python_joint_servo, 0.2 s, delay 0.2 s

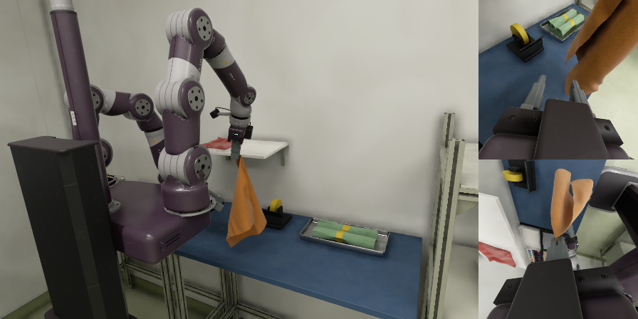R joints 2 2 6 126 30 39 45, 382 -130 1203, 18 31 -93, -91 -30 -28, 2. L joints -16 4 87 79 134 47 -172, 398 -34 995, 44 -68 -58, -84 -55 0, 49. Torso joints 844. Base. Camera -502 -695 1480, 82 51 -27, 51 -86 -6
right.servo_j([0.035, 0.038, 0.111, 2.202, 0.528, 0.677, 0.788])
right.gripper.move(0.002)
left.servo_j([-0.288, 0.072, 1.525, 1.377, 2.344, 0.827, -2.996])
left.gripper.move(0.049)
torso.move(0.844)
base.move(0.000, 0.000, 0.000)

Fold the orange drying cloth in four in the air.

right.servo_j([0.035, 0.039, 0.102, 2.206, 0.524, 0.681, 0.793])
right.gripper.move(0.000)
left.servo_j([-0.274, 0.258, 1.415, 1.198, 2.046, 0.800, -2.846])
left.gripper.move(0.043)
torso.move(0.843)
